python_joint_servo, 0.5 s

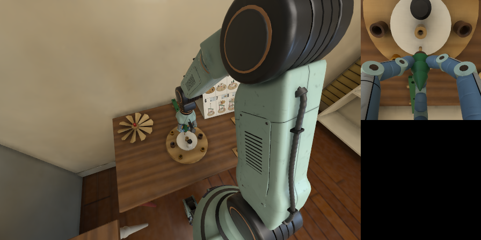R joints -5 19 123 -2 30 -52, 389 36 123, 2 0 -100, 52 86 1, 19, tips 0 -19 146, 15 8 146, -15 8 146. Torso joints 284. Base. Camera 40 186 725, 55 -19 -82, -33 -94 0
arm.servo_j([-0.092, 0.323, 2.150, -0.035, 0.518, -0.908])
arm.gripper.move(0.019)
arm.move_thumb(0.000, -0.019, 0.146)
arm.move_index(0.015, 0.008, 0.146)
arm.move_middle(-0.015, 0.008, 0.146)
torso.move(0.284)
base.move(0.000, 0.000, 0.000)

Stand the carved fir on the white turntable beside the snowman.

arm.servo_j([-0.086, 0.371, 2.131, -0.021, 0.502, -0.926])
arm.gripper.move(0.005)
arm.move_thumb(0.000, -0.008, 0.141)
arm.move_index(0.003, -0.001, 0.139)
arm.move_middle(-0.004, -0.001, 0.140)
